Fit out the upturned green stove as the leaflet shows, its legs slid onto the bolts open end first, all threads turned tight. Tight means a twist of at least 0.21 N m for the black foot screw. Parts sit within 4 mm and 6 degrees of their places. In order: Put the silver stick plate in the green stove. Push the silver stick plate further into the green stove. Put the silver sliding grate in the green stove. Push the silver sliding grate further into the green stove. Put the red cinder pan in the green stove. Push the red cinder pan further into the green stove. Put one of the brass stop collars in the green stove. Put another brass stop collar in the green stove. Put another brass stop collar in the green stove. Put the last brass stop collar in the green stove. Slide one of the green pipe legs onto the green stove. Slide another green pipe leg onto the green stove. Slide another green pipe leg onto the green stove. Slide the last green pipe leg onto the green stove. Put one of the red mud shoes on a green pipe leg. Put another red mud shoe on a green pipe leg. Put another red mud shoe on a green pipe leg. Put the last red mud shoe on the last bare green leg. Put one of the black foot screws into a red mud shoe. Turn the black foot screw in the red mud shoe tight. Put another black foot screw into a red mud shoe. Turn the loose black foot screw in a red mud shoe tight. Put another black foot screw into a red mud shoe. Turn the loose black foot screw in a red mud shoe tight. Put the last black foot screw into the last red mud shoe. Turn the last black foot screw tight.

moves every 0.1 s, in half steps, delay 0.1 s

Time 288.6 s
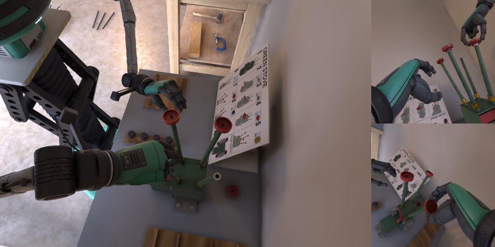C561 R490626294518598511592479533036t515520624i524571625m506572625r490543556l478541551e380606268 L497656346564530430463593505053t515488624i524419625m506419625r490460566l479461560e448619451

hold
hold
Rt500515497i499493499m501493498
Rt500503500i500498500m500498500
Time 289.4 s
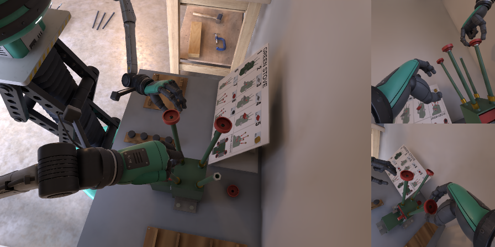C561 R490626293517598511592480533041t515518624i524574625m506574625r490543556l478541551e380606268 L497656346564530429463593505053t515488624i524419625m506419625r490460566l479461560e448619451

Rt500494500i500507500m500507500r500499502l500499501
Ri500507500r500497503l500498505
Rr500499505l500499504
Rt500499500m501502500r500499503l500499503
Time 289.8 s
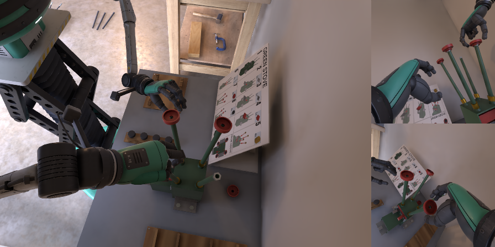C561 R490626294517598511592480533053t515512624i524580625m506581625r490541560l478540555e380606268 L497656346564530429463593505053t515488624i524419625m506419625r490460566l479461560e448619451

Rr500500502l501499504
Rr500500502l501499504
Rr500500502l501500504
Rr500500502l500500502
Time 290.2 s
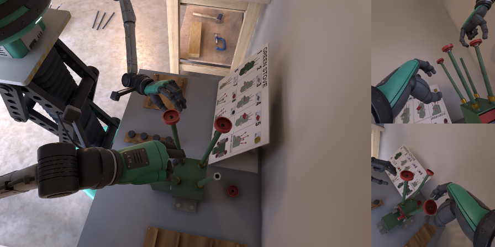C561 R490626293517598511592480533054t515512624i524581625m507581625r490541563l479539559e380606268 L497656346564530429463593505053t515488624i524419625m506419625r490460566l479461560e448619451

Rr500500502
hold
Rr500500502
R498496500
R496486500 L504500496
R496474498r500499501 L508500492
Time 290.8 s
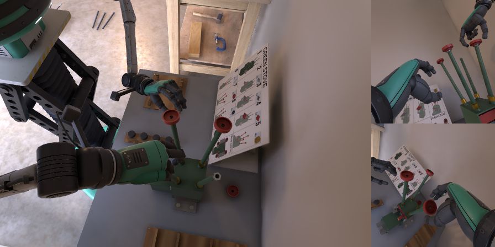C561 R490625294517598511592480533054t515512624i524581625m507581625r490541565l479539560e380606268 L497656346564530429463593505053t515488624i524419625m506419625r490460566l479461560e449619451

R496462494 L510498490
R504460490 L510498490
R531466477498496504500e546482483 L510500490
R561478462494492508500e578478482 L510500492
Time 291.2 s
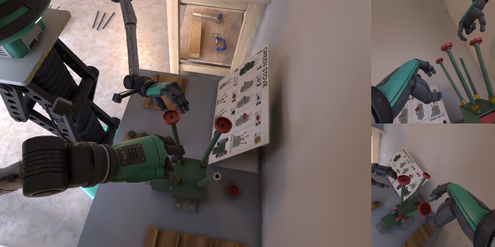C561 R492617291516598510592481534054t515512624i524581625m507581625r491540566l479539560e384603265 L499656344564530429463593505053t515488624i524419625m506419625r490460566l479461560e449619448

R587492452494490508500e600480491 L510500492
R600502445492488508500e612484505 L512498490
R604506443492488508500e621486521 L510500490
R602506445492488508500 L508500492
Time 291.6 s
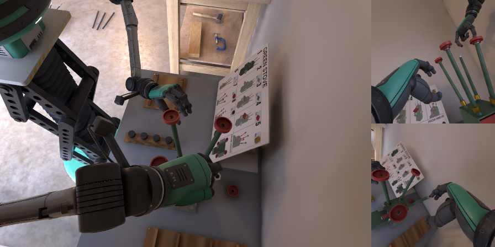C561 R515617277507600506590491543054t515512624i524581625m507581625r491540566l479539560e408599266 L502656341564530429463593505053t515488624i524419625m506419625r490460566l479461560e450619446

R599506449492488508500 L508498492
R595506453490490506500 L508498492
R583506460490492506500 L508500492
R567504466492492504500 L508500494
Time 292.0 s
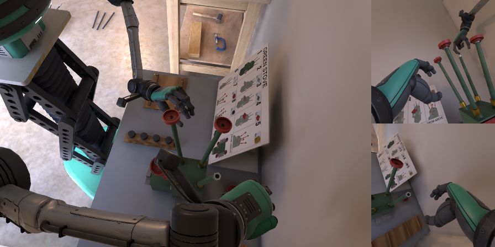C561 R531618268501600502587498550054t515512624i524581625m507581625r491540566l479539560e434588275 L504656340564530429463593505053t515488624i524419625m506419625r490460566l479461560e450619444

R539502481 L504500496
R514502494496498500500
R500502498498500500500
R498500500
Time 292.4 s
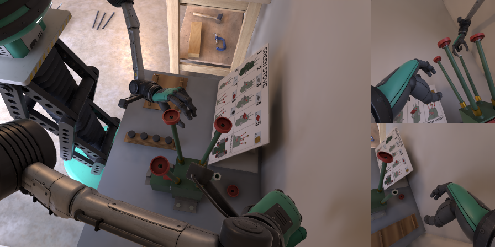C561 R536618265499600500586500552054t515512624i524581625m507581625r491540566l479539560e441582280 L504656339564530429463593505053t515488624i524419625m506419625r490460566l479461560e450619443

hold
hold
hold
R502500500 L500498500
